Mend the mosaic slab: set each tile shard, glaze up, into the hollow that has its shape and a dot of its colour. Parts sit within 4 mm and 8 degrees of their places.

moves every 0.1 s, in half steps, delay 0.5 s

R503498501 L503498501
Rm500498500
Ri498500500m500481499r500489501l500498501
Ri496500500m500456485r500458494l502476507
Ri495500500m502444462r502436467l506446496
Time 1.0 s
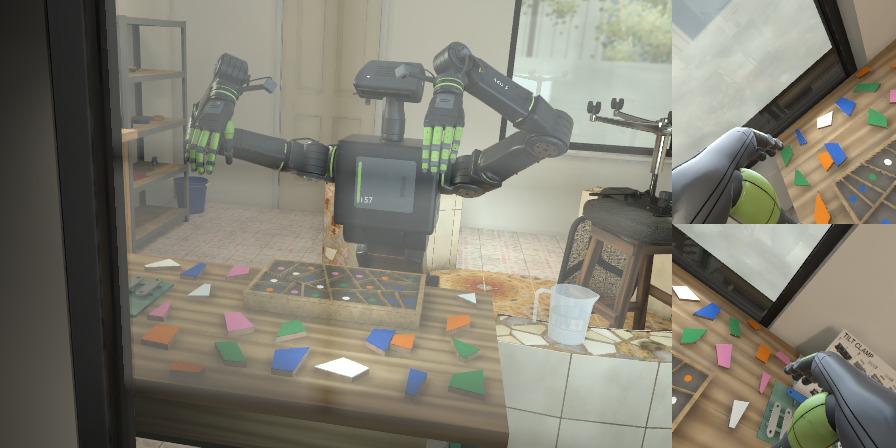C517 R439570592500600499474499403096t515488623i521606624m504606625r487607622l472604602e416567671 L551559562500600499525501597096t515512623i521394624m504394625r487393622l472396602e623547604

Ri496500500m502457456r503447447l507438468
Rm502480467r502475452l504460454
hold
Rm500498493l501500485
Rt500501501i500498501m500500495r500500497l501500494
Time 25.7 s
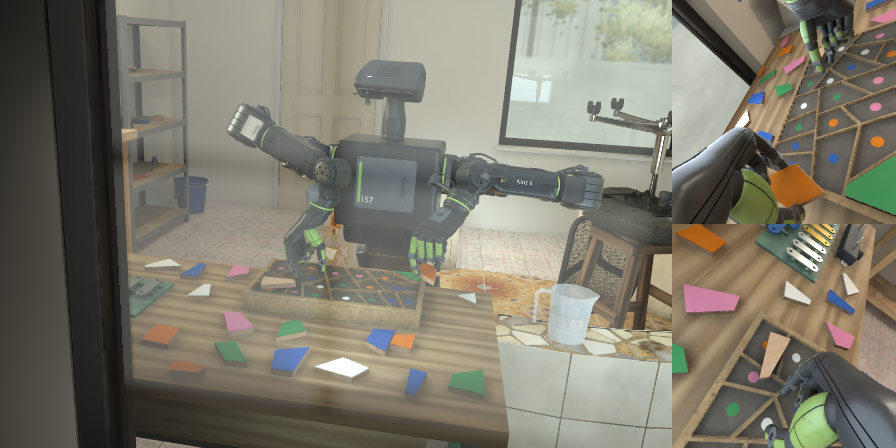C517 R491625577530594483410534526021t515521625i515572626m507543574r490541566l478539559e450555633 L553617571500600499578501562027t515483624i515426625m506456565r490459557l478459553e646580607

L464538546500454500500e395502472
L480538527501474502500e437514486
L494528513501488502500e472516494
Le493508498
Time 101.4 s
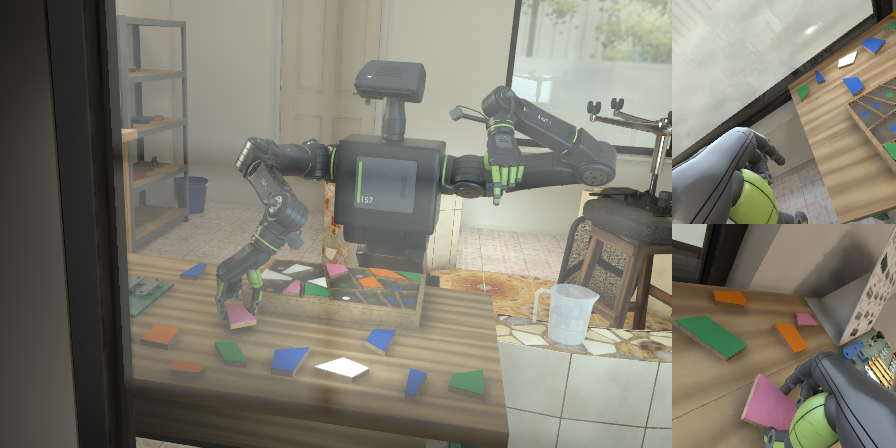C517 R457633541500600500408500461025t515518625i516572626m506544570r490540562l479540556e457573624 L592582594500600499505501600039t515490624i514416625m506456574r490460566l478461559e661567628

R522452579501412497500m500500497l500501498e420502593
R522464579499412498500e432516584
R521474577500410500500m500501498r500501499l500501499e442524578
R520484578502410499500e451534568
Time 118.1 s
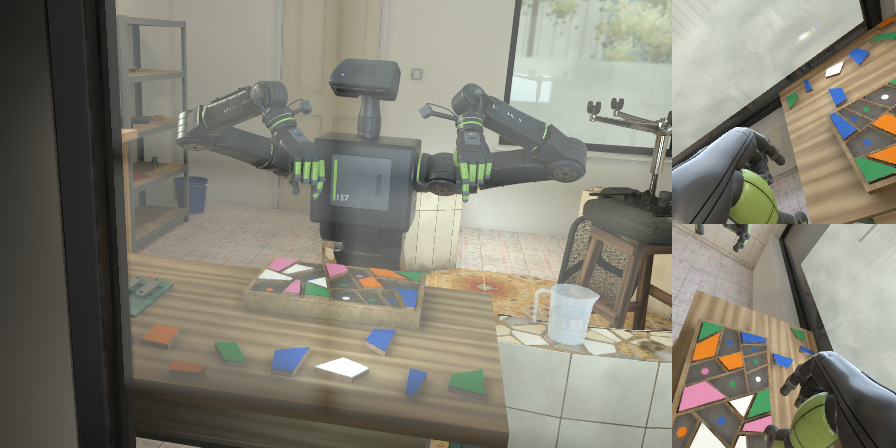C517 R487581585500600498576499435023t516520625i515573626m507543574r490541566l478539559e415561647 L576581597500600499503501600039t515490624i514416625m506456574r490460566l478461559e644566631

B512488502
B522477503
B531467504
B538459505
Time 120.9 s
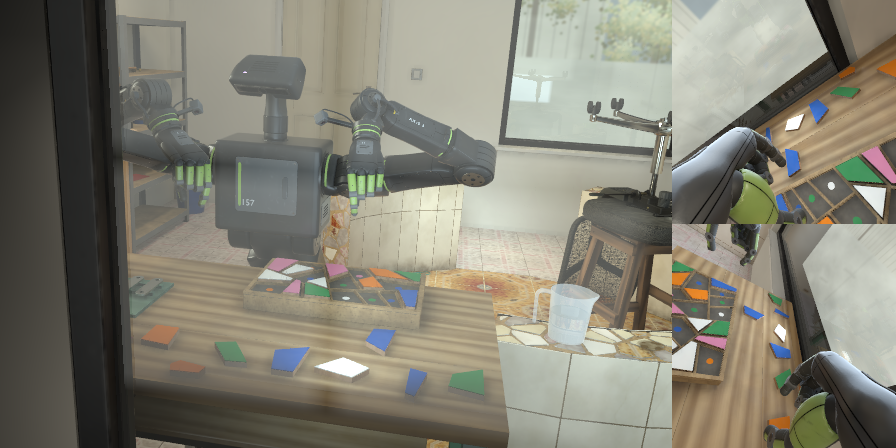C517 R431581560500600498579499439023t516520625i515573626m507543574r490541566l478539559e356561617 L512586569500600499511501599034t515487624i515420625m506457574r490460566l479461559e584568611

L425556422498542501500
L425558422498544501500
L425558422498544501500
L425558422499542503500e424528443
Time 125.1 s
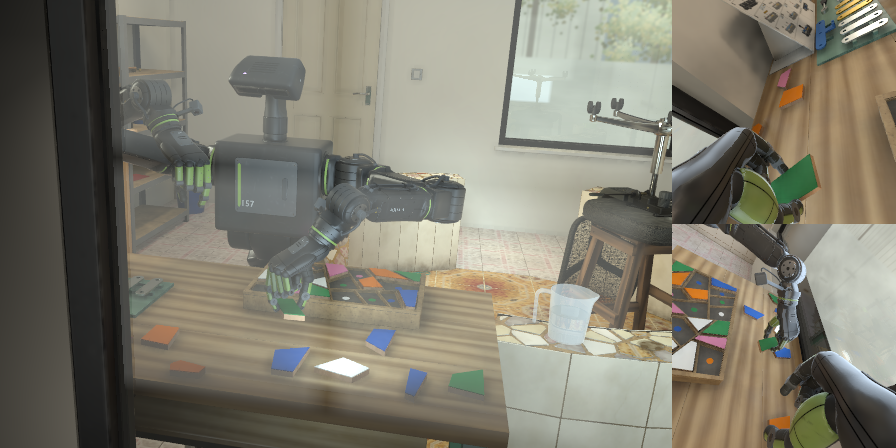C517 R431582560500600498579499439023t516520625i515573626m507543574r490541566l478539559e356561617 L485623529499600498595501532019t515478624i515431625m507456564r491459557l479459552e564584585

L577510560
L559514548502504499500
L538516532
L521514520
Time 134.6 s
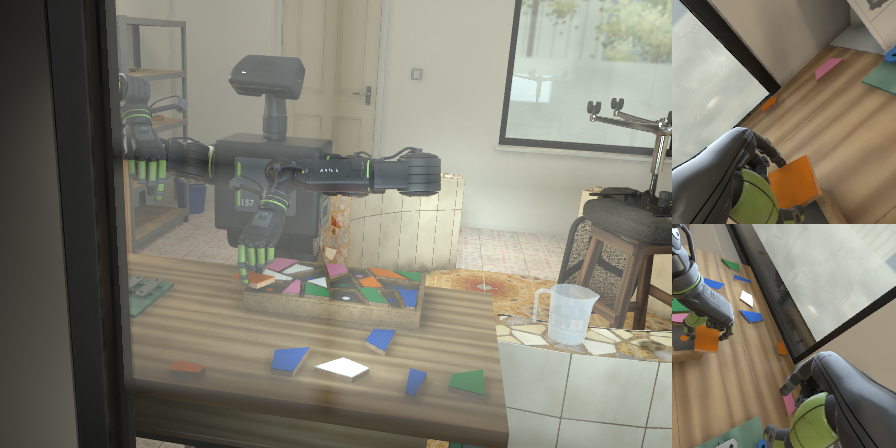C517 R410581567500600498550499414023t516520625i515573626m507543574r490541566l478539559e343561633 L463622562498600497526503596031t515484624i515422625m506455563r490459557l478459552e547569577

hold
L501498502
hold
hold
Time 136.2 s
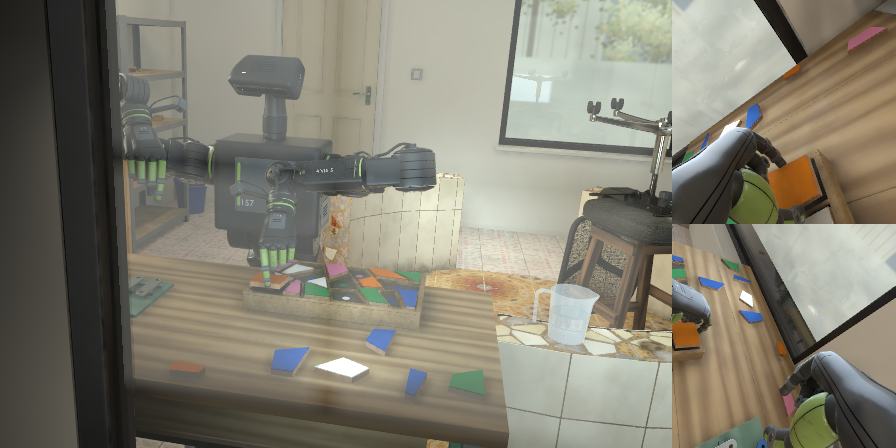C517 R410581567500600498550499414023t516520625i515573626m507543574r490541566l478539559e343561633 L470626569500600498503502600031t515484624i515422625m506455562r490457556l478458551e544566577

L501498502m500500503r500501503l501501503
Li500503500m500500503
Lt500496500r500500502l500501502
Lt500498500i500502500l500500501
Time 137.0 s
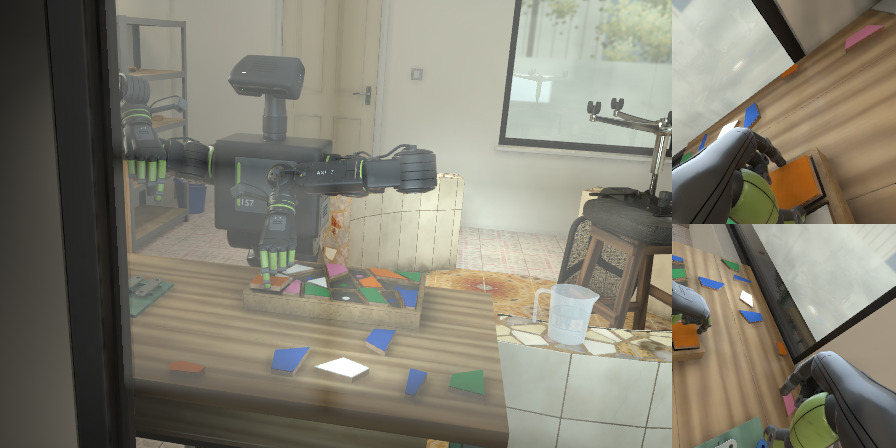C517 R410581567500600498550499414023t516520625i515573626m507543574r490541566l478539559e343561633 L470627569500600498504501600031t515485624i515421625m506456568r490459560l479460555e545567577

L502476499t500503500m500500503r500500502l500500502
L515466483500492500500m500500505r500500503l500501504
L543466451500478500500m500500506r500500504
L570472421500464500500m500500504l501501503
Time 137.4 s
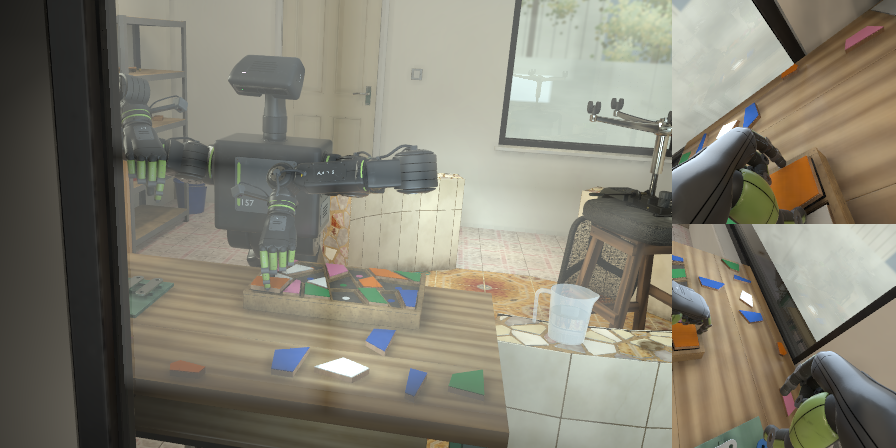C517 R410581567500600498550499414023t516520625i515573626m507543574r490541566l478539559e343561633 L470627569499600499504501600033t515486624i515420625m506456568r490459560l478460555e545567577

L588480400500454500500r500500502
L594490393500450500500m500500501r500500502e540508521
L590498394499450498500m500500501l500500501e529506514
L586500400499454498500r500501501e514506508
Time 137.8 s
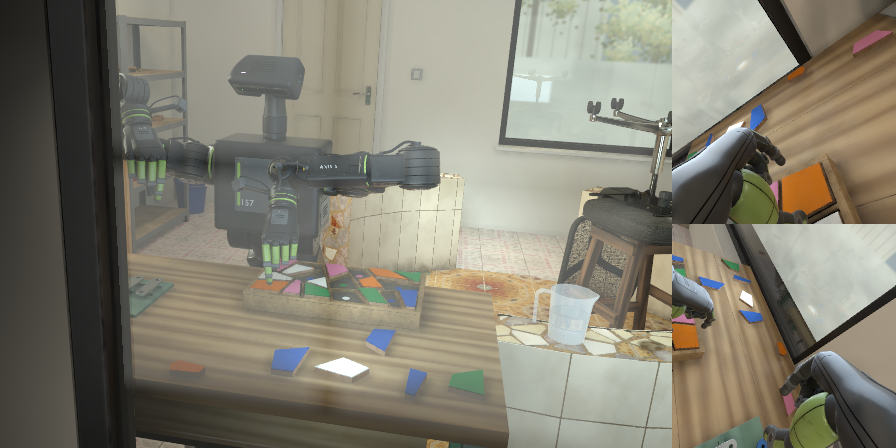C517 R410581567500600498550499414023t516520625i515573626m507543574r490541566l478539559e343561633 L472622566499600499500501600038t515489624i515417625m506456570r490459562l478460557e547566578

L585506403499454498500
L584510401497454499500
L582514402497454499500
L582516402497456499500
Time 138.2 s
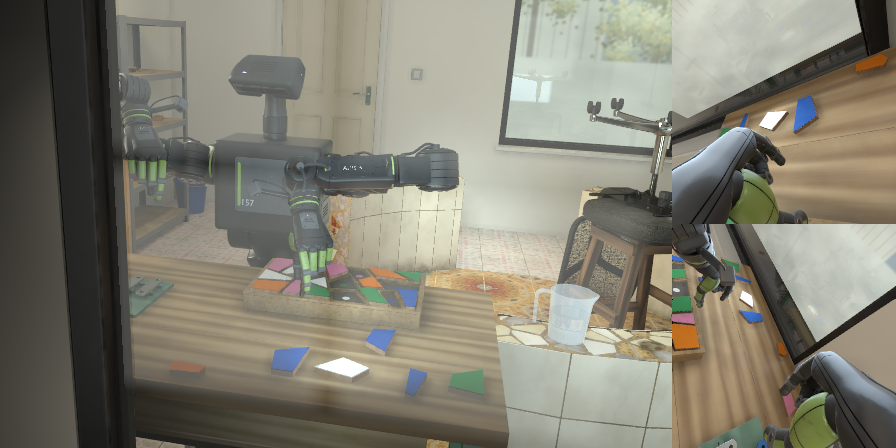C517 R410581567500600498550499414023t516520625i515573626m507543574r490541566l478539559e343561633 L491619545499600500467500594038t515490624i515417625m506456573r491459565l479461559e557567583

L581518404497456499500e468512478
L579522405499456498500e456514474
L574526409499458498500e440518467
L567532418497462499500
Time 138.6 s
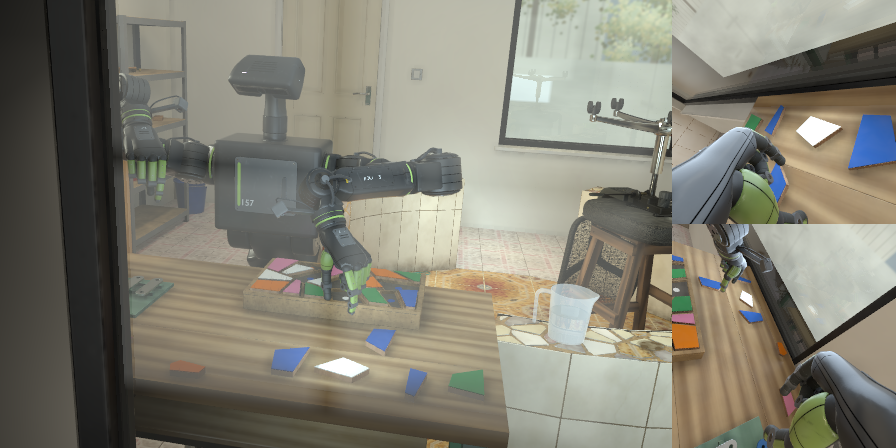C517 R410581567500600498550499414023t516520625i515573626m507543574r490541566l478539559e343561633 L507620526500600500441500580038t515490624i515417625m506456574r491460566l479461560e559569584

L557534431497468499500
L542532447497476499500
L523528470497486499500
L508522486497494499500
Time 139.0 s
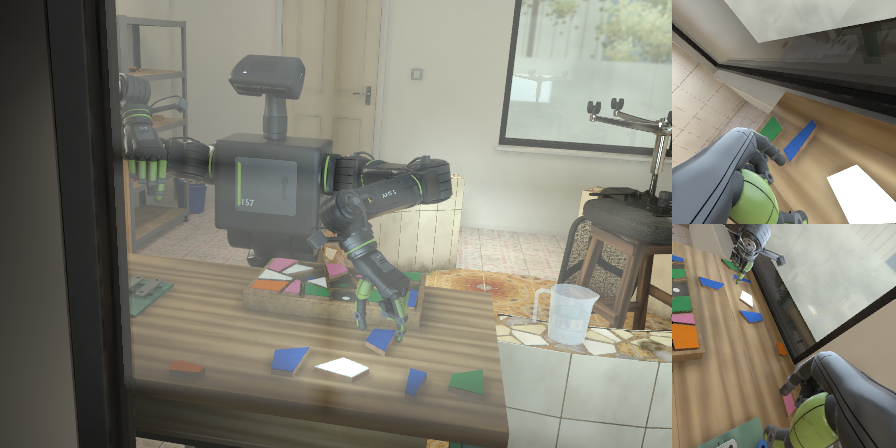C517 R410581567500600498550499414023t516520625i515573626m507543574r490541566l478539559e343561633 L527625503500600500415500553038t515490624i515417625m506456574r491460566l479461560e553573579

L501510497
hold
hold
L498498501
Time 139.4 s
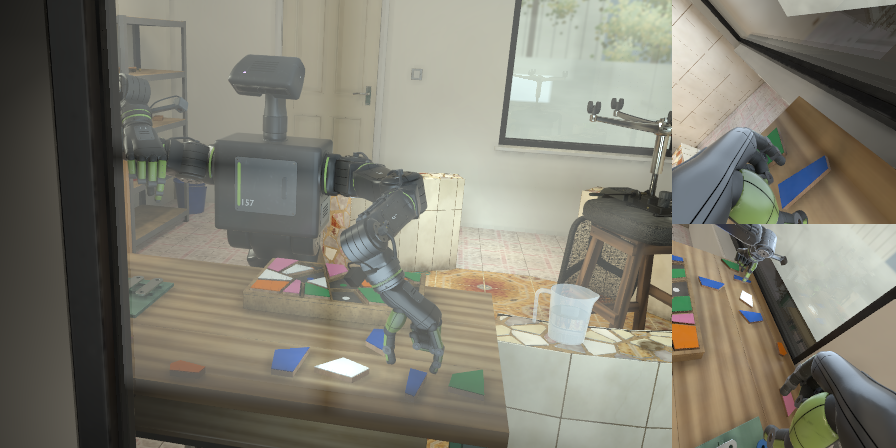C517 R410581567500600498550499414023t516520625i515573626m507543574r490541566l478539559e343561633 L539632490500600500406500534038t515490624i515417625m506456574r491460566l479461560e539579573

Lt500497500i500504500
L498508501t500495500i500505500
L498520501499500498500i500505500
L501518502t500496500i500505500
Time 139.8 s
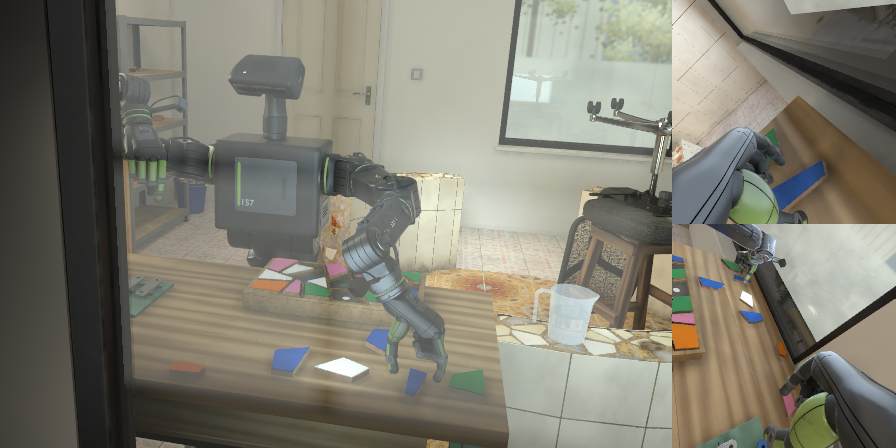C517 R410581567500600498550499414023t516520625i515573626m507543574r490541566l478539559e343561634 L540635489500600500405500532038t515490624i515417625m506456574r491460566l479461560e536582572

Lt500496500i500505500
L501498502i500505500
Lt500496500i500505500
Lt500496500i500505500
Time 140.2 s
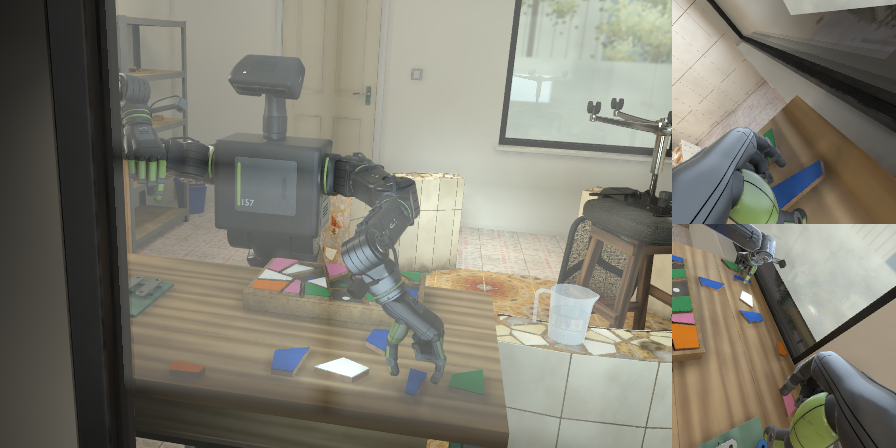C517 R410581567500600498550499414023t516520625i515573626m507543574r490541566l478539559e343561634 L540636488500600499405500533033t515487624i515420625m506456574r491460566l479461560e535582572

Lt500496500i500505500
Lt500496500i500505500
Lt500496500i500505500
Lt500496500i500505500
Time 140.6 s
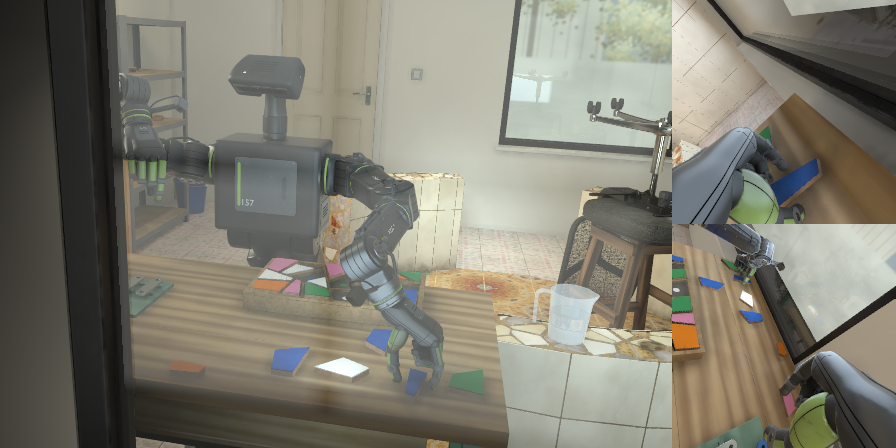C517 R410581567500600498550499414023t516520625i515573626m507543574r490541566l478539559e343561633 L540638488501600499405501532026t515483624i515426625m506456574r491460566l479461560e535583571

Lt500496500i500505500
Lt499496500i500505500
Lt499496500i500506500
Lt499500500i500501500
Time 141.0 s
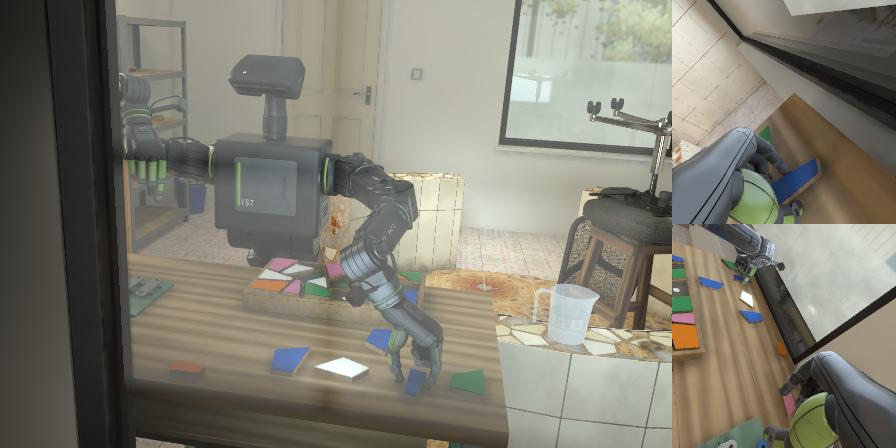C517 R410581567500600498550499414023t516520625i515573626m507543574r490541566l478539559e343561633 L540638488501600499405501532019t515478624i515432625m506456574r491460566l479461560e534584571

Lt501496499i501505498l500500499
Lt501491498i501509497m500500497r499500498l500500498
Lt502487497i502511496r500500497l501500497
L500486511500498500500m500500497
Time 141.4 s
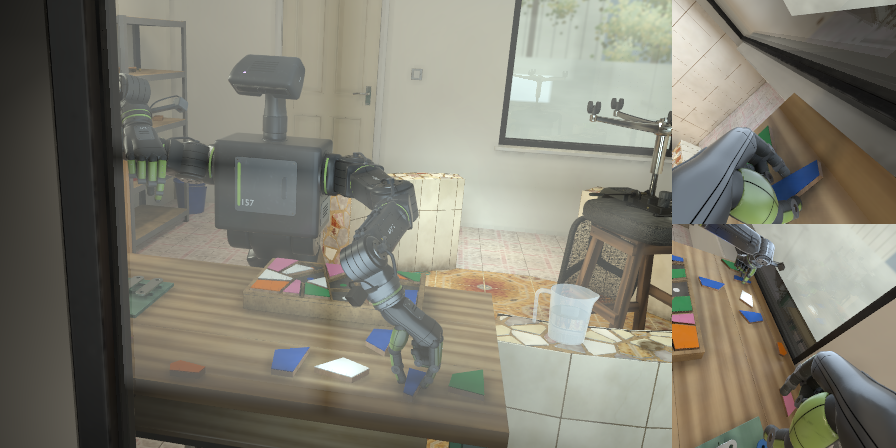C517 R410581567500600498550499414023t516520625i515573626m507543574r490541566l478539559e343561633 L540638488501600499405501533013t515474624i515436626m506456574r491460566l479461560e534584571

L499470520500496500500i502511497m500500497r500500497l501499497
L498454546500492500500m500500497r500500497
L497448576500486500500t501488497m500500497l500500498
L496448600500482500500m500500497r500500497l500500498e578460534
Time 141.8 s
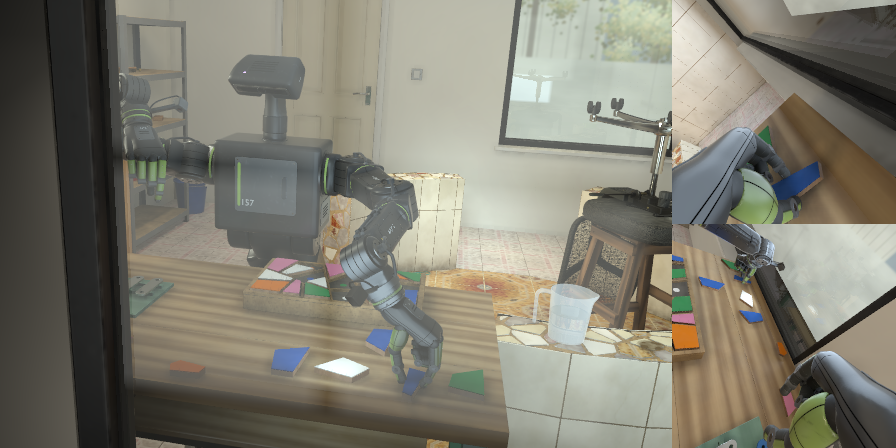C517 R410581567500600498550499414023t516520625i515573626m507543574r490541566l478539559e343561633 L540638488501600499405501532012t515474624i515438625m506456573r490460565l479461558e534584571

L495454614500478500500e573464540
L496460622501478502500m500500497r500499497l500499498e566472539
L495466624503476501500e557464542
L495472624502476499500m500500497l500499498e544450543
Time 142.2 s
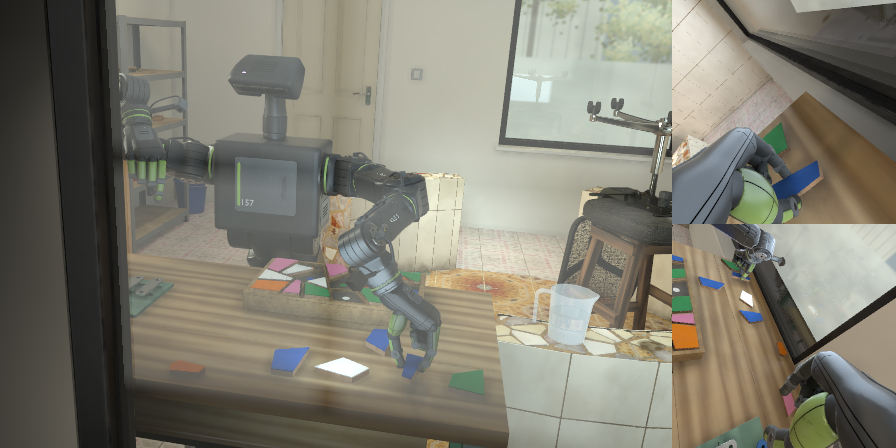C517 R410581567500600499550499414023t516520625i515573626m507543574r490541566l478539559e343561634 L539632494501600499404501528011t515473624i516438625m506456569r490460561l479460555e540580573

L493478627502476499500r499499499e534442543
L495488626503476501500e534456543
L496496622503476501500m500499499r499499499l500499499e530470538
L496510605504480500500e523486527
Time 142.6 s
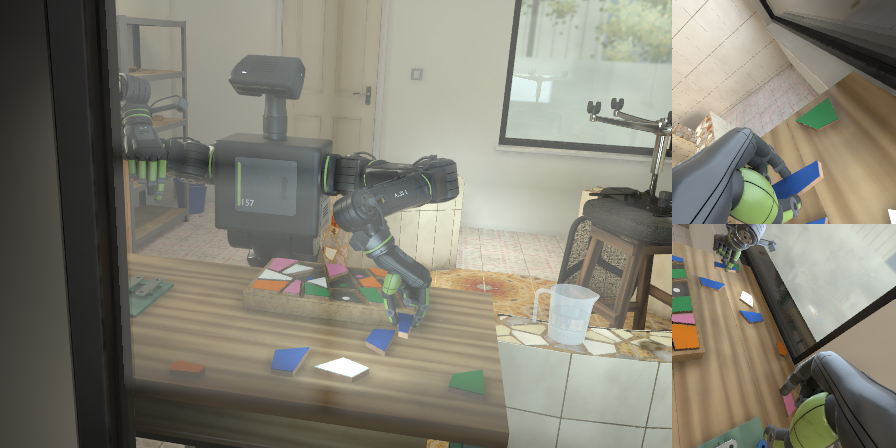C517 R410581567500600498550499414023t516520625i515573626m507543574r490541566l478539559e343561634 L538623518500600498401501513011t515473624i516438625m507456566r491460558l479460553e557573582

L496520583504484500500e517500517
L497526553503490501500r500498499
L498524529502494499500
L499516513
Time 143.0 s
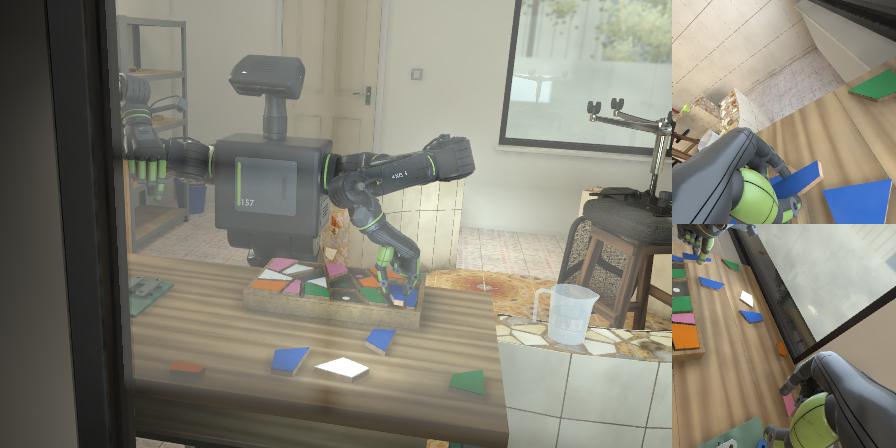C517 R410581567500600499550499414023t516520625i515573626m507543574r490541566l478539559e343561633 L536620545501600498400500496011t515473624i516438625m507456564r490459557l478459551e566562592

hold
hold
L501498502501500502500
hold
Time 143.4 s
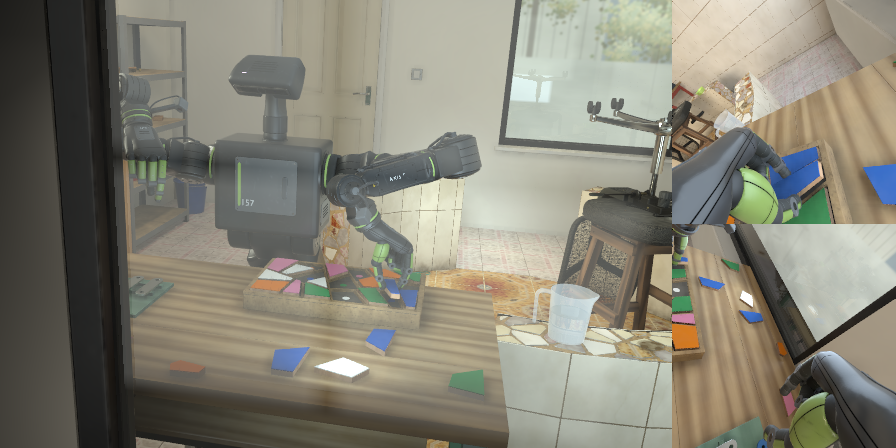C517 R410581567500600498550499414023t516520625i515573626m507543574r490541566l478539559e343561633 L535624559500600499401500487011t515473624i516438625m507455563r490457556l478458551e571562596

Lt502490498i501510497
L503500501500498500500t501492498i500507498
L506502500500496500500t501494499i500505499r500500501l500500501
L507504502500496500500t501495499i501504499m500501502r500501502l501501502
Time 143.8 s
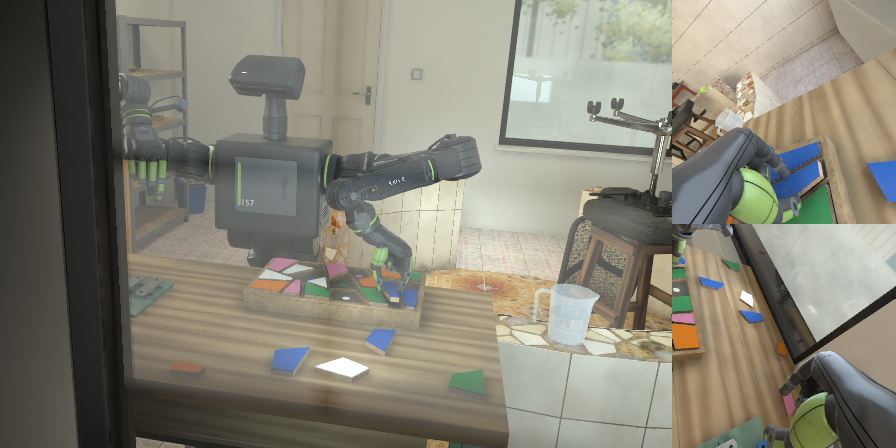C517 R410581567500600498550499414023t516520625i515573626m507543574r490541566l478539559e343561633 L535626560501600500401501486011t515473624i516438625m507455563r490457556l478458551e571562596

L503502503498496501500t500496499i500504499m500501503r500501503l501501503
L501502502t500497499i500504499m500501504r500501503l501501503
L499502503500500500500i500503499m500500504r500501503l500501503
Lt500498499m500500504r500501503
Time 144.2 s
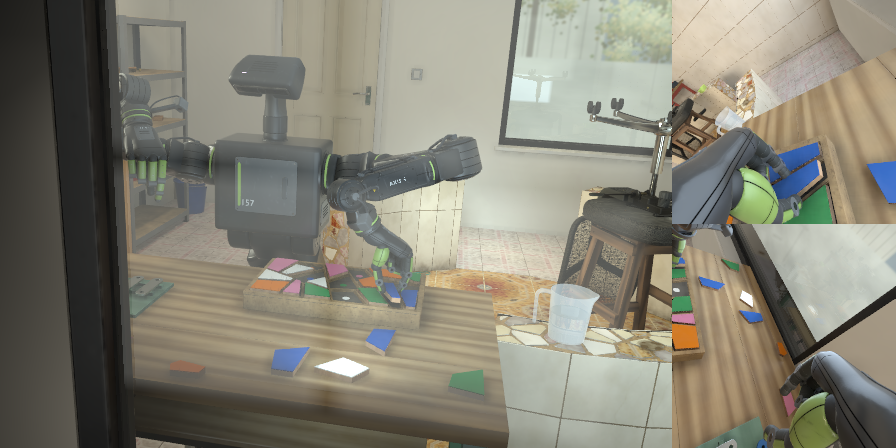C517 R410581567500600498550499414023t516520625i515573626m507543574r490541566l478539559e343561633 L535626560500600500401500485012t516473624i515438625m507455563r490457556l478458551e571563596

Lt500498500r500501503l500501502
Lm500500502
Lm500500502l501500502
Li500502500r500500501
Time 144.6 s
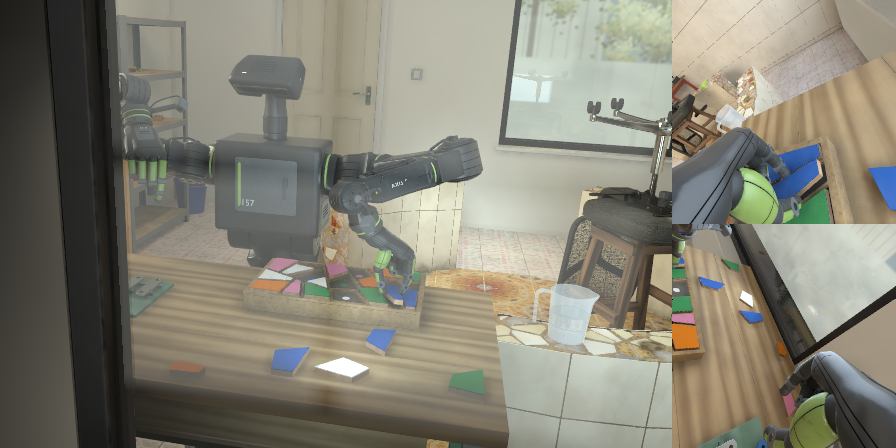C517 R410581567500600498550499414023t516520625i515573626m507543574r490541566l478539559e343561633 L536627560500600499402500483012t516474624i515437626m507456566r490458559l479459554e572563596

L499500503500504500500
L499500503500506500500m499500501r500500501
Lt499499500
L501500502500502500500
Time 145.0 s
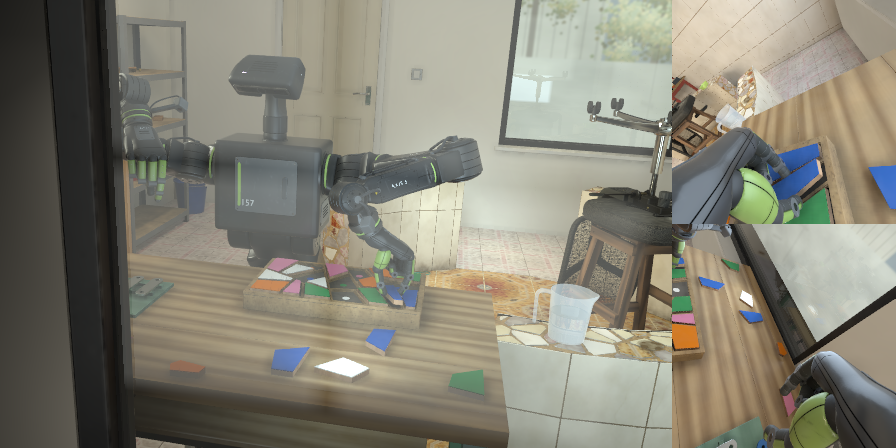C517 R410581567500600498550499414023t516520625i515573626m507543574r490541566l478539559e343561633 L536627560500600499401500483012t516474624i515437626m507456570r490459562l478461556e571563596

hold
hold
R494484507499504498500 L499500503501500497500
R484470513499508498500 Lt499499500i500501500
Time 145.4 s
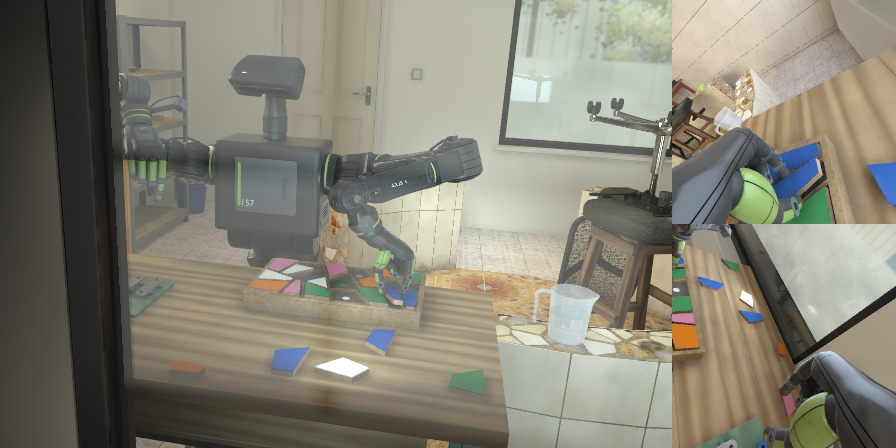C517 R410581567500600498550499414023t516520625i515573626m507543574r490541566l478539559e343561633 L536627560500600500401500486012t517473624i515436626m506456571r490459563l479460557e572564596

R458462531500518500500 Lt500501500i500499500
R433462549500530500500 L501496502t500503500i500497500
R413468564500540500500 L501486502t500506500i500495500
R405480571500544500500e468512583 L502476493499502498500t500514500i500484499m500500501r500500501l500500501
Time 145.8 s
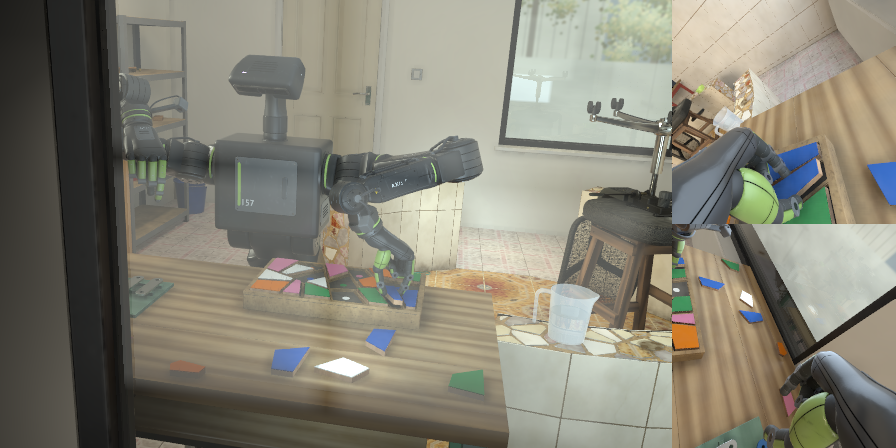C517 R410581567500600499550499414023t516520625i515573626m507544574r490541566l478539559e343561633 L536627560500600500401500486012t516474625i515437626m506456571r490459563l479460557e572564597

R402492572501544502500e469520587 L516474457499510498500t499523500i500475499m500500502r500500502
R401500571501544502500e474530583 L530478418500518500500t499517500i500480499l500500501
R405510569501544502500 L541488385500524500500l500500501
R411518564503542501500 L546496371498526501500m500500501r500501501e477498479
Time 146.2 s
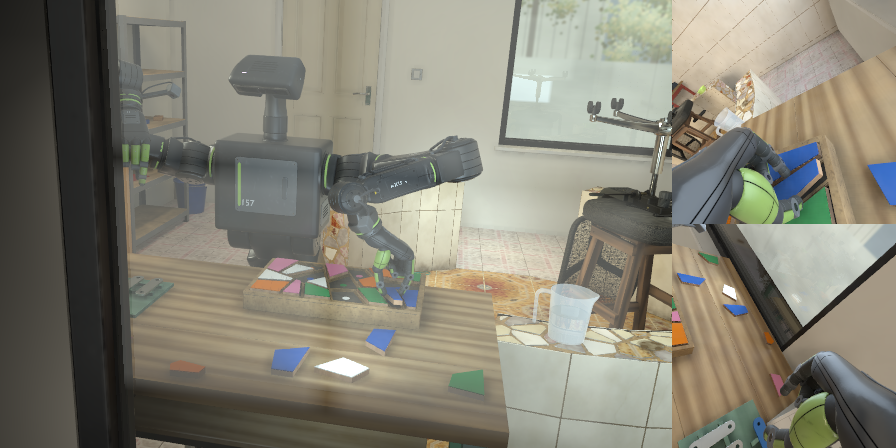C517 R399574574500600498535498406023t516520625i515573626m507544574r490541566l478539559e340560640 L536627560500600500401500486014t516475625i515435626m506456572r490459563l479460557e571563596

R428526552503534501500 L547502372498526501500l500501501e474498476
R445532541501526502500 L545506378497526499500e469506469
R469530525501514502500 L542512383497526499500e463512465
R485524512500506500500 L542516383497526499500e461528461
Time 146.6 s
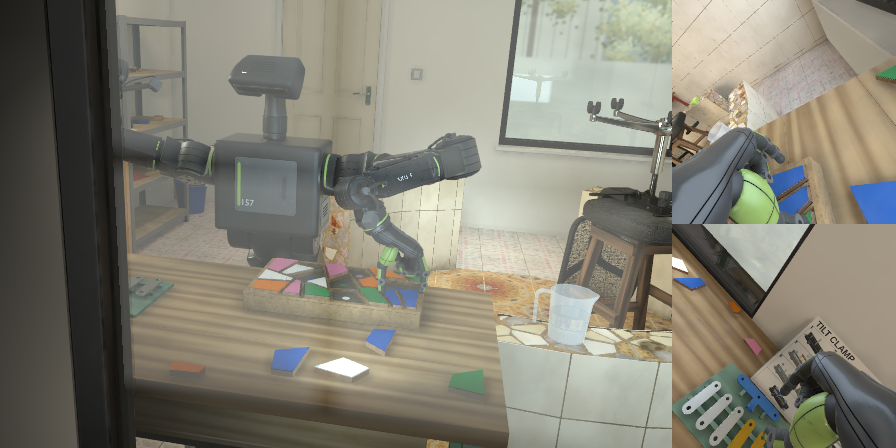C517 R378573589500600498502498400023t516520625i515573626m507544574r490541566l478539559e333565659 L541622548501600500400501495046t515495625i515412625m506456573r490459565l479460558e571562596

R495514504 L542522387497524499500e458542458
R501502502 L539530395497522499500
L533534412497520499500
L523534433497516499500
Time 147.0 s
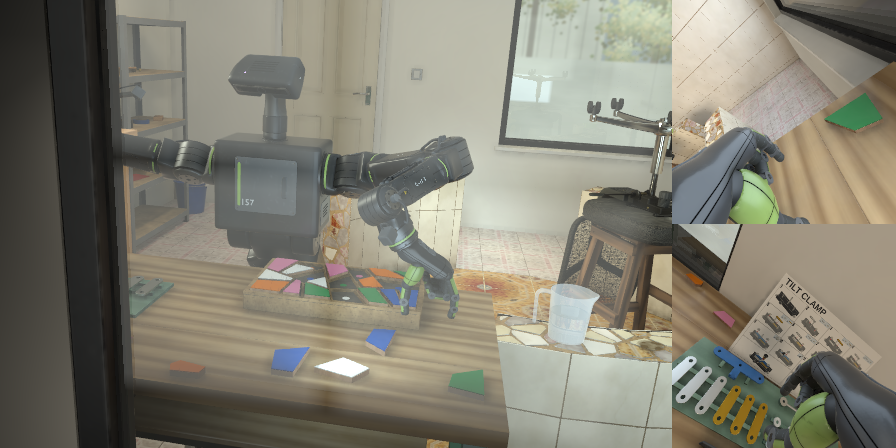C517 R364578599500600498480498402023t516520625i515573626m507544574r490541566l478539559e330574672 L549623525500600501401500511048t515496625i515410625m506456574r490460566l478461560e565563590

L515530460
L507524480496504501500
L503514492
hold
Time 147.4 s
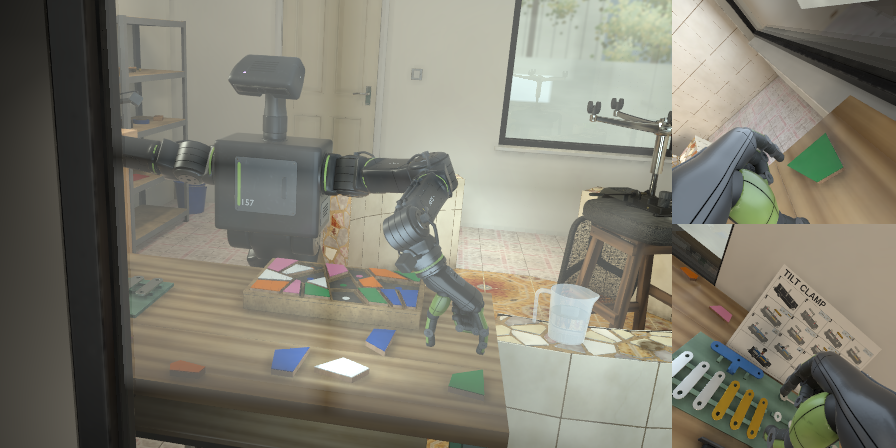C517 R362582600500600498478498403023t516520625i515573626m507544574r490541566l478539559e330577675 L559628498501600501405501530048t515496625i515410625m506456574r490460566l478461560e555570581

L501500502499500498500
hold
hold
hold
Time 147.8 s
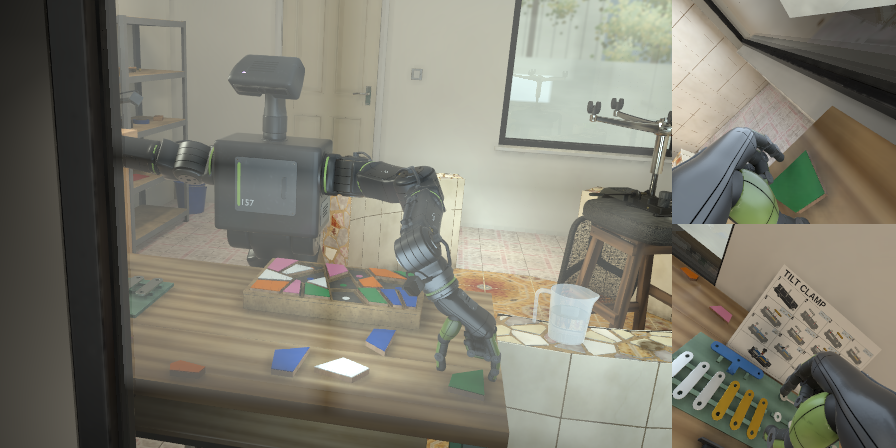C517 R362581600500600498478498403023t516520625i515573626m507544574r490541566l478539559e330577675 L562635491501600500407501535048t515496625i515410625m506456574r490460566l478461560e547577576

R499500503
hold
hold
hold
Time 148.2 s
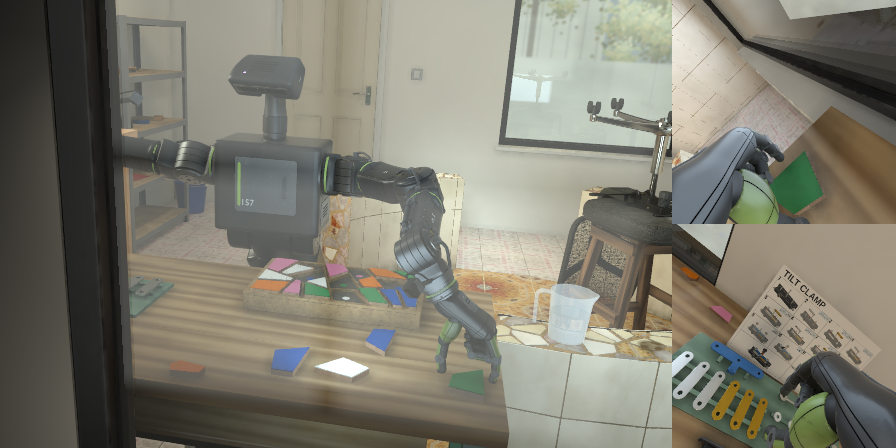C517 R362581600500600498478498403023t516520625i515573626m507544574r490541566l478539559e330577675 L562635490501600499407502536048t515496625i515410625m506456574r490460566l478461560e547578576

L502508499t500496500i500506500
L502518499499500503500
L502514499i500506500
Lt500497500i500506500
Lt500497500i500505500
L499498503t500497500i500505500
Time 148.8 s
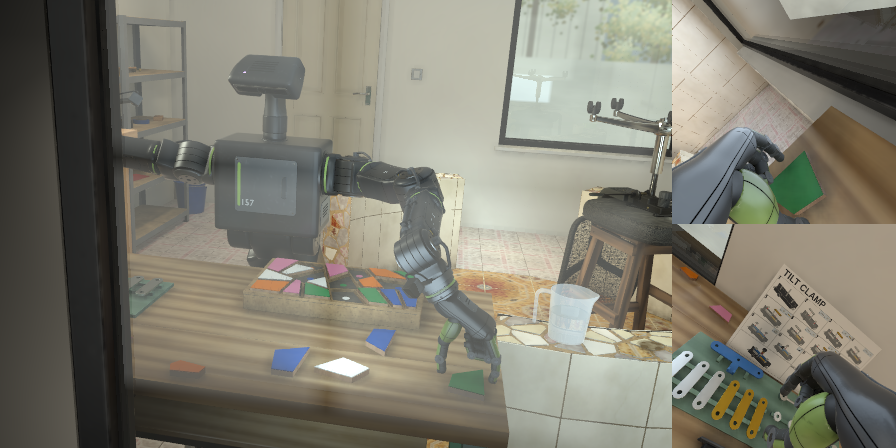C517 R362582600500600498478498403023t516520625i515573626m507544574r490541566l478539559e330577676 L562635490501600499407502535048t515496625i515411625m506456574r490460566l478461560e547578576

Lt500497500i500505500
L501498502t500497500i500505500
Lt500499500i500501500
Lt500495500i500505500m500500499r500500499l501500499
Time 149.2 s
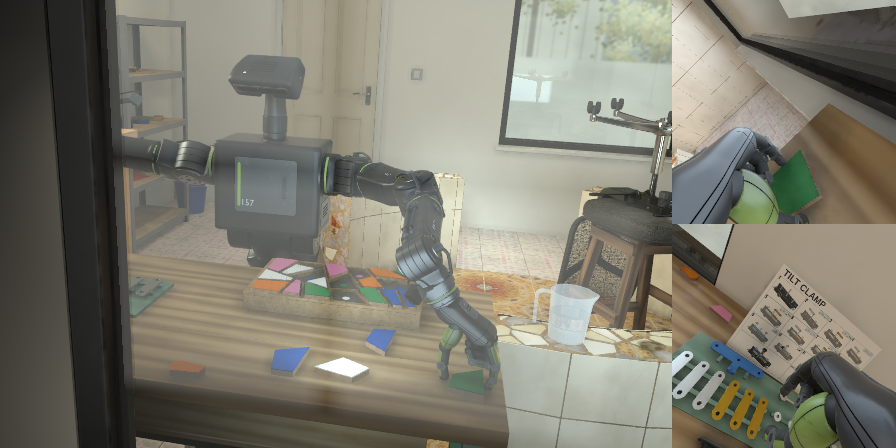C517 R362582600500600498478498403023t516520625i515573626m507544574r490541566l478539559e330577676 L563638490500600499407501535041t515493625i515417625m506456574r490460566l478461560e547579576

Lt500490499i501509499m500500497r500500497l501500497
L499496503t500488499i501511499
L490486508500502500500t501487499i501512498m500500497r500500497
L476474516i501513498m500500497r500500497l501499497
L450464530500504500500m500500497
L423462545500506500500m500500497r500500497e522456517
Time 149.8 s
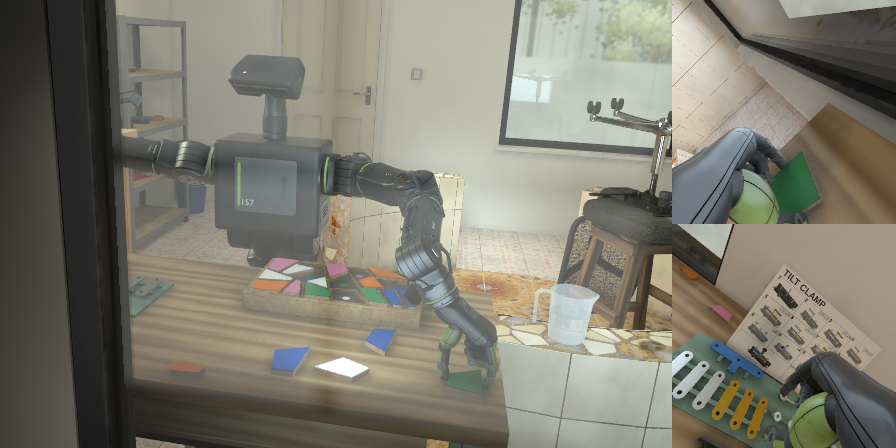C517 R362582600500600498478498403023t516520625i515573626m507544574r490541566l478539559e330577676 L562638490500600499407501536036t515490625i515422625m506456574r490460566l478461559e547579576

R499498503 L406462556500506500500m500500497r500500497l500500498e515456516
L397468561503508501500e504462511
L393472563503508501500m500500497r500499497l500500498e496470506
L392474563500508500500e487472501
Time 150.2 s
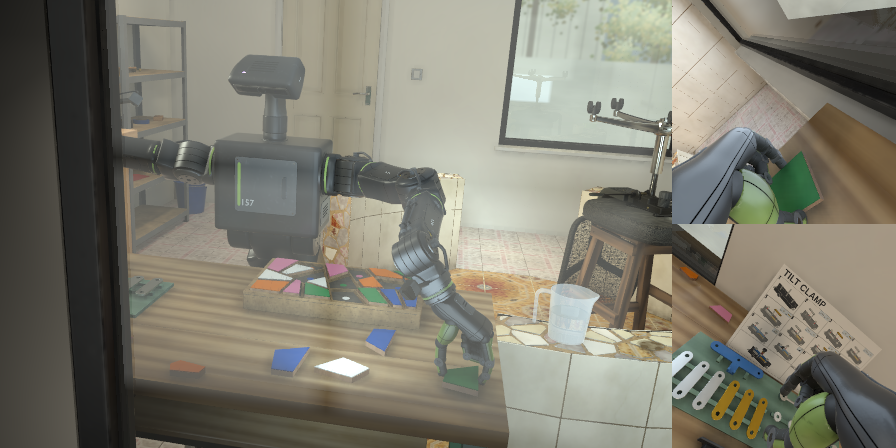C517 R362582600500600498478498403023t516520625i515573626m507544574r490541566l478539559e330577676 L560636491500600499407501536034t515489624i515423625m506456570r490460562l479461556e549577577

L391476562500508500500m500500497l500499499e477474496
L391478562503508501500e469478493
L390480564503508501500m500499498r499499499l500499499e460478490
L390482564501508502500
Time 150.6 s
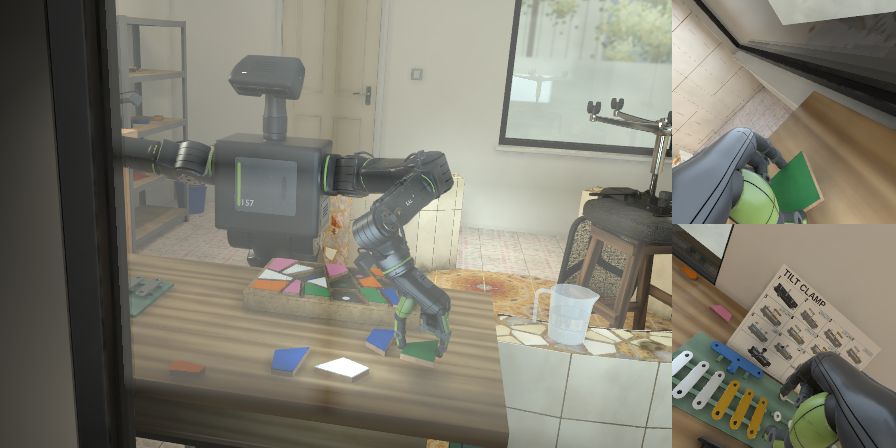C517 R362582600500600498478498403023t516520625i515573626m507544574r490541566l478539559e330577675 L544629500501600498408501540034t515489625i515423625m506456567r490460559l479460554e552569580

L389482562501508502500
L393484561502508499500t500487499r500498499l500499499
L392484563502508499500e431482488
L393486563501508502500e421468496
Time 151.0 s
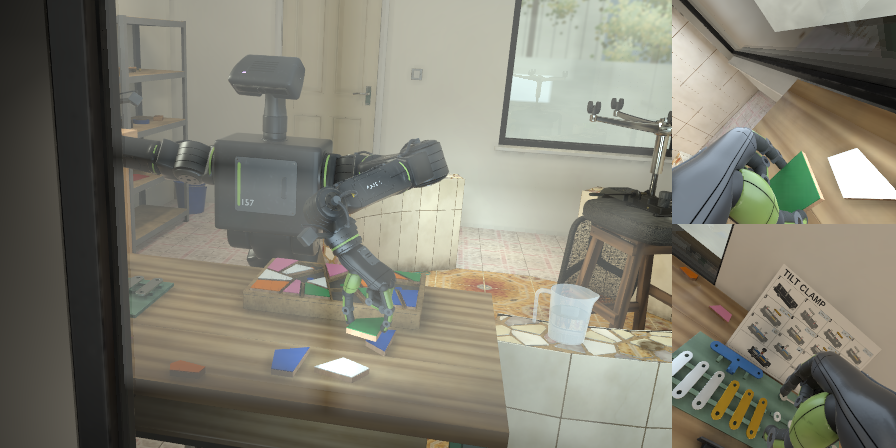C517 R362582600500600498478498403023t516520625i515573626m507544574r490541566l478539559e330577675 L517624514501600499411501546034t515489625i515423625m506456563r490459557l479460552e548563580

L393484563501508502500e415462503
L393486563501508502500e412474504
L393486563500508500500e412488504
L395488560500508500500e408496506
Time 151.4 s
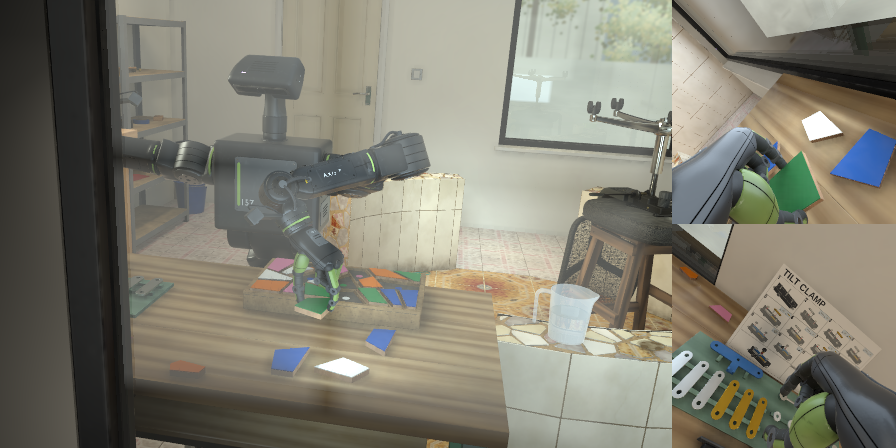C517 R362582600500600498478498403023t516520625i515573626m507544574r490541566l478539559e330577675 L496621526500600498414501551035t515489625i515423625m506455562r490459556l478459551e537560577

L393490561501510502500e406498511
L393492563501510502500e405506515
L397492561501508502500e409532509
L400494558500508500500e411548509
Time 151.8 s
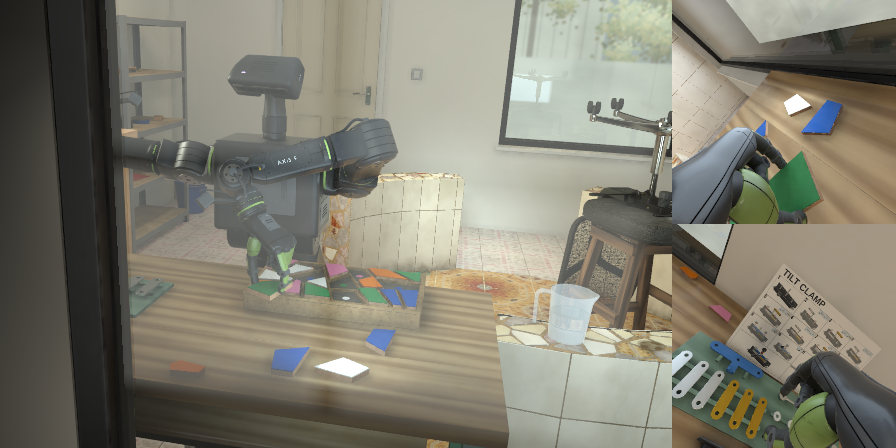C517 R362582600500600498478498403023t516520625i515573626m507544574r490541566l478539559e330577675 L469618540500600499418501557035t515489625i515423625m506455562r490457556l478458550e519553577

L416498550500506500500
L432500541501506502500
L455502528
L475506518
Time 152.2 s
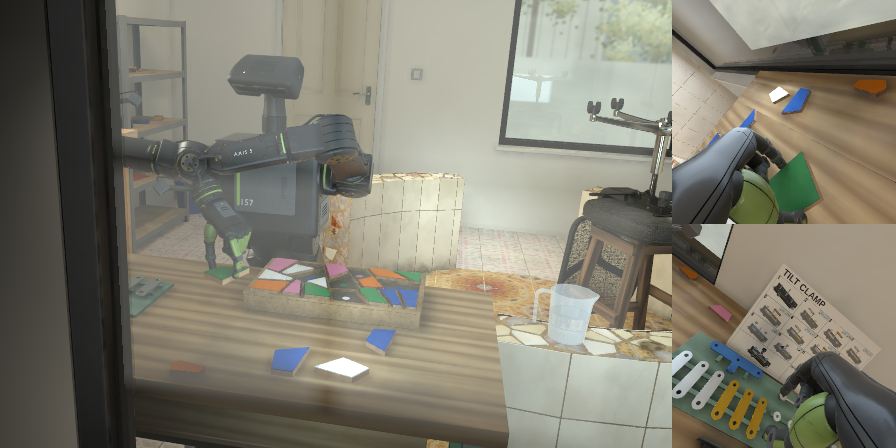C517 R362582600500600498478498403023t516520625i515573626m507544574r490541566l478539559e330577675 L446616553500600499421501562035t515489625i515423625m506455562r490457556l478458550e499553579

L491504510
L499500503
hold
hold
